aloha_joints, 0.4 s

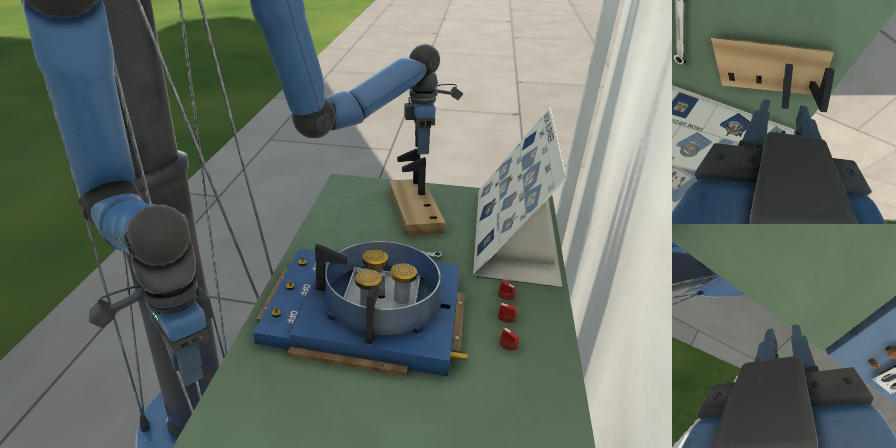R joints 23 -12 125 0 -113 -93, 328 -321 182, 0 0 -100, 94 -35 1, 24. L joints 64 8 103 1 -109 150, 259 577 177, 4 2 -100, -56 83 -1, 40. Torso joints 831. Base. Camera 832 -678 768, -48 71 -52, 83 55 -1
[1.124, 0.137, 1.803, 0.026, -1.908, 2.623, 0.42, 0.405, -0.205, 2.185, 0.000, -1.974, -1.622, 0.25, 0.831, 0.000, 0.000, 0.000]

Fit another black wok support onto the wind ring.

[1.145, 0.147, 1.749, 0.020, -1.856, 2.691, 0.42, 0.403, -0.205, 2.185, -0.001, -1.974, -1.621, 0.25, 0.831, 0.000, 0.000, 0.000]
